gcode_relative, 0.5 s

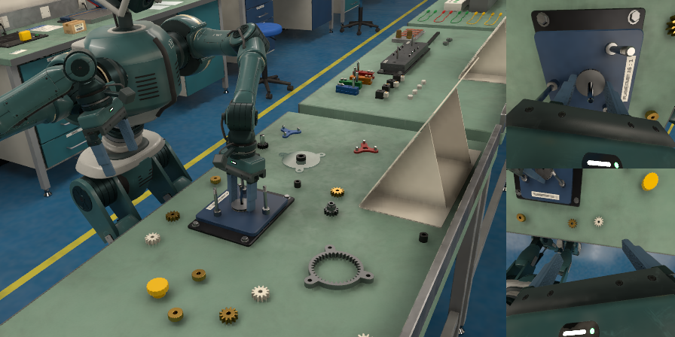R 275 -328 193, 21 8 -98, 34 -94 0, 110. L 462 -156 35, -2 -10 -99, -97 25 -1, 51. Base. Camera 1054 -1020 669, -48 75 -46, 86 51 -6

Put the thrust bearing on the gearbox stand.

T2 G91 G1 X0.7 Y-0.8 Z-0.7 A0.3 B0.2 C0.1 S65.9
